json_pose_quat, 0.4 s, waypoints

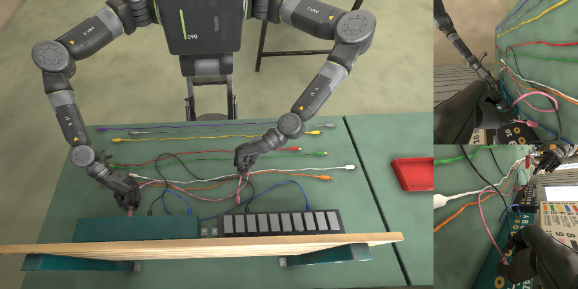R 631 -277 61, 72 1 -69, -1 100 1, 9, tips 15 30 124, 15 64 125, 6 43 74, -10 41 66, -21 39 60. L 544 107 113, 66 -28 -69, 37 93 -2, 0, tips 17 -41 126, 20 -53 126, 6 -45 63, -10 -43 56, -22 -42 51. Base. Camera 832 32 809, -50 -1 -87, 4 100 -3
{"right": {"position": [0.631, -0.277, 0.061], "rotation": [0.393, 0.000, 0.919, 0.007], "gripper": 0.009, "thumb": [0.015, 0.030, 0.124], "index": [0.015, 0.064, 0.125], "middle": [0.006, 0.043, 0.074], "ring": [-0.010, 0.041, 0.066], "little": [-0.021, 0.039, 0.060]}, "left": {"position": [0.544, 0.107, 0.113], "rotation": [0.383, 0.172, 0.904, -0.082], "gripper": 0.000, "thumb": [0.017, -0.041, 0.126], "index": [0.020, -0.053, 0.126], "middle": [0.006, -0.045, 0.063], "ring": [-0.010, -0.043, 0.056], "little": [-0.022, -0.042, 0.051]}, "base": [0.000, 0.000, 0.000]}

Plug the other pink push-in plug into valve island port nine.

{"right": {"position": [0.631, -0.277, 0.062], "thumb": [0.015, 0.029, 0.124]}, "left": {"position": [0.524, 0.090, 0.119], "rotation": [0.386, 0.130, 0.911, -0.068], "thumb": [0.016, -0.055, 0.120], "index": [0.020, -0.037, 0.120], "ring": [-0.011, -0.043, 0.056], "little": [-0.022, -0.042, 0.050]}}
